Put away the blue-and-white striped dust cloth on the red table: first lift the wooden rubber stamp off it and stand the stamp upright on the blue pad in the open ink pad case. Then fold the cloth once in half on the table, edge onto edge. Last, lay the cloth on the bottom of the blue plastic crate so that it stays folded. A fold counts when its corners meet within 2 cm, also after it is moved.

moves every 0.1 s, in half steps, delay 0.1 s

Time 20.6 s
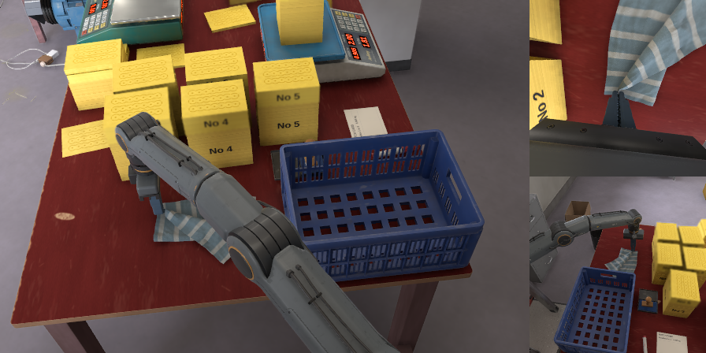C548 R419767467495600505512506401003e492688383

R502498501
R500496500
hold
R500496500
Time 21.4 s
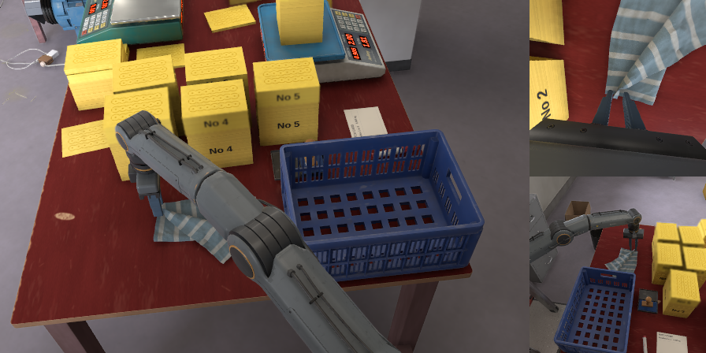C548 R420765467495600506512506401025e492687383

R517466459500500500488
R521474456
R517488466
R509498482
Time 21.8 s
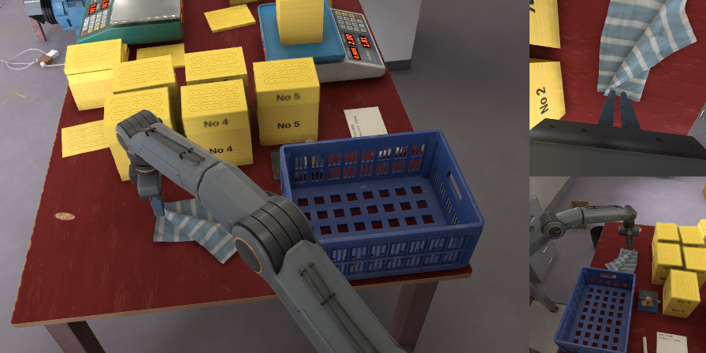C548 R423759459495600506512507401013e496673377

hold
hold
hold
R496506502498500496500
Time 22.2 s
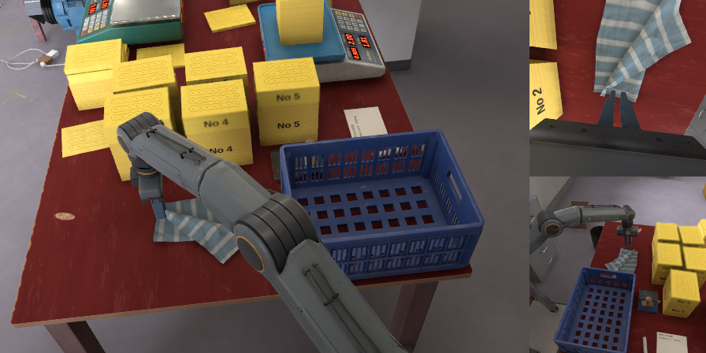C548 R424759458495600506512507401013e497670376

R495516504496500495500
R493532507497500493500
R496538507499500494500
R495542504
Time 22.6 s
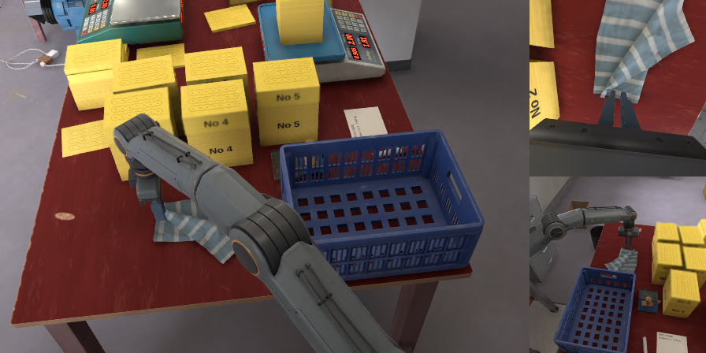C548 R423763459499600504512504401013e494676378

R499534502
R499524502
R499516502500500500512
R500506507
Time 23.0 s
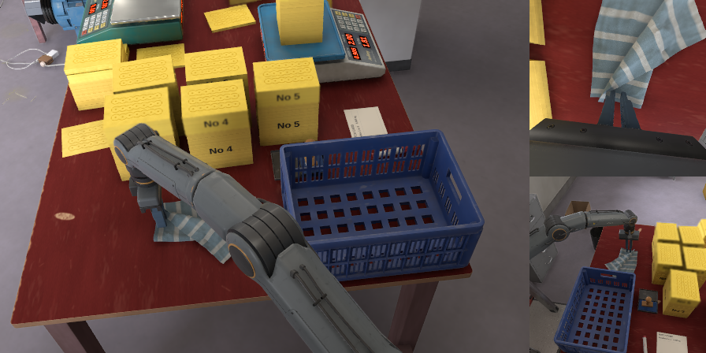C548 R422770459499600504512504401013e492680379

R500500512500500500524
R500500514
R499500513500500500536
R499500513
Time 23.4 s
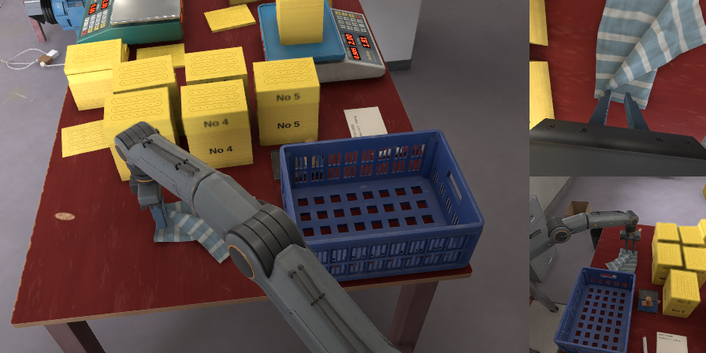C548 R422770462499600504512504401042e492683381

R497500515500500500513
R499500516
R499502513498500499500
R499500509494500498500
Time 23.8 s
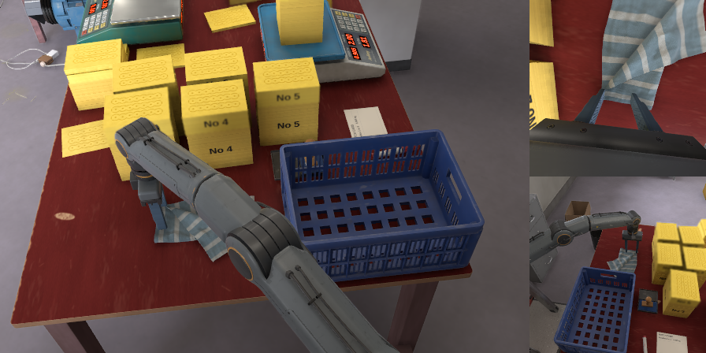C548 R422770465500600503512503401062e491688383

R500502504488500500490
R501500506490500501490
R501500506494500498484e491596518
Re493574510
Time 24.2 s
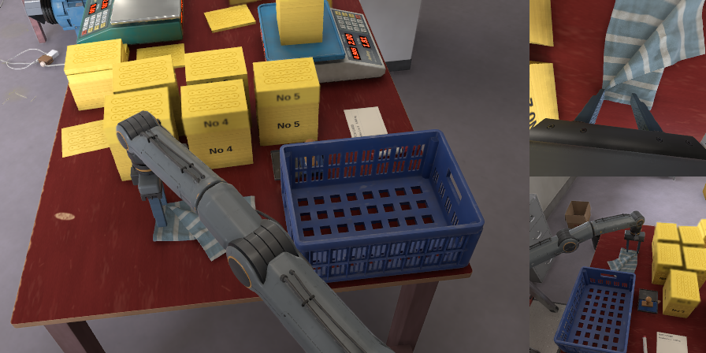C548 R421770466500600497512497401062e490701387

hold
hold
hold
hold
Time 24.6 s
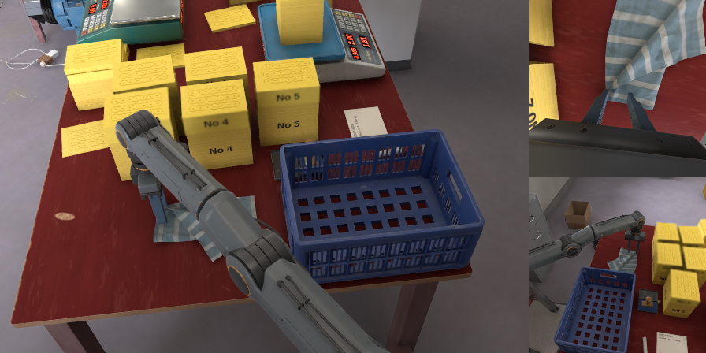C548 R421770466501600497512497401046e489710388

hold
R500500507500506507485e514454500
R499500513500512512500
R500502512503510509500
R498510506507504504500
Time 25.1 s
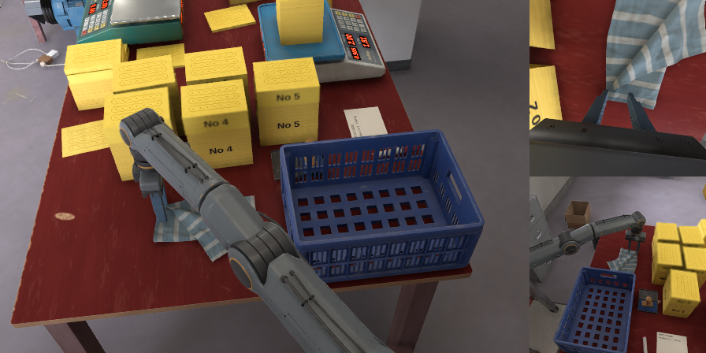C548 R422769467497600497508497400046e491703388

R500504496503500502490
R502502494502500501490
R500504493500500500490
R500504493500500500490
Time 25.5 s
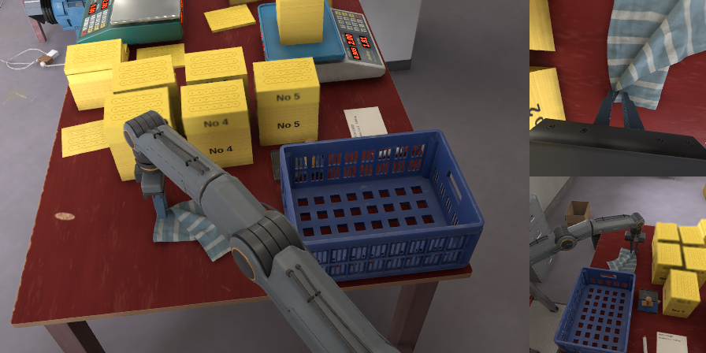C548 R421770468494600500506500400021e492693386

R500504496500500500493
R500504493498500499495
R500504493
R500504493
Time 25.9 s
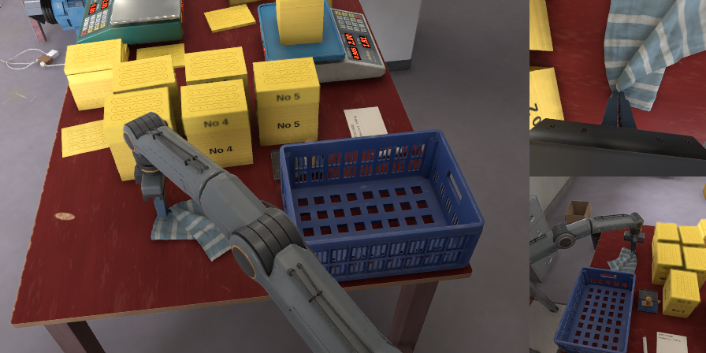C548 R422770466495600500506500400004e493691385

hold
hold
hold
R500504500500500500526
R499502502
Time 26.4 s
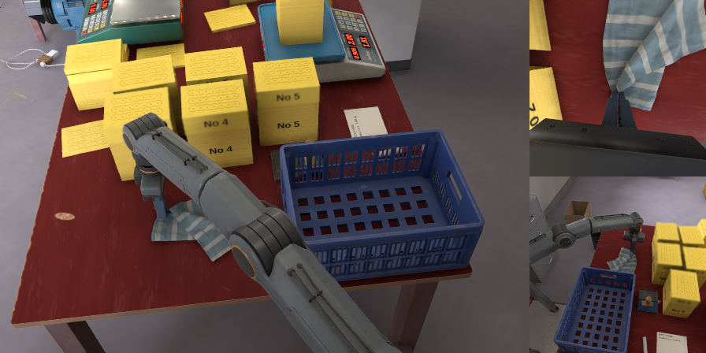C548 R422770466495600500506500400004e493690385

R500500504
R500500507
R500498507
R498498506
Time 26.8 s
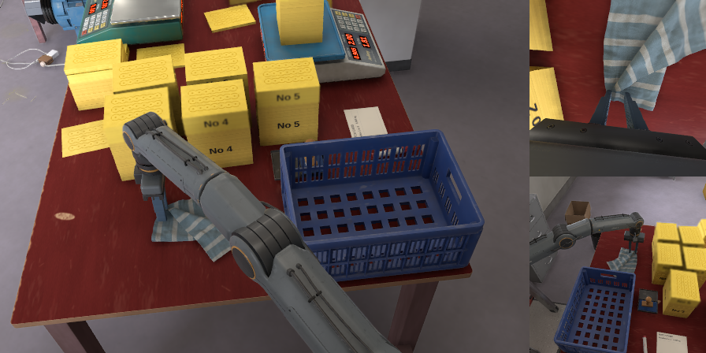C548 R422770467495600500506500400030e492692386

R498494506
R501484503500498500500
R503470495500492500500
R510448480500476500500
